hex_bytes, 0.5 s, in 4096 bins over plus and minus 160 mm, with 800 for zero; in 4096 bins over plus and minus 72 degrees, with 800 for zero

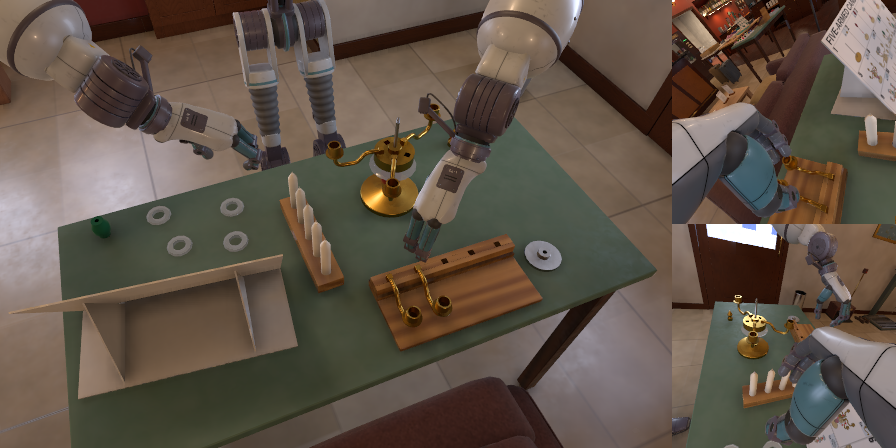R -211 680 702, 7 94 32, 98 -1 -19, 64, tips 22 16 153, 33 100 155, 9 100 154. L 162 732 550, -2 100 3, 44 -2 90, 45, tips 21 -26 153, 34 -90 154, 9 -91 154. Base. Camera 941, 0 79 62, 100 0 0

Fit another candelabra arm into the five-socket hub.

8008008008008008007788008008008008008008008008005A468BA408007FF5C5A06800800800800800800800800800800800800
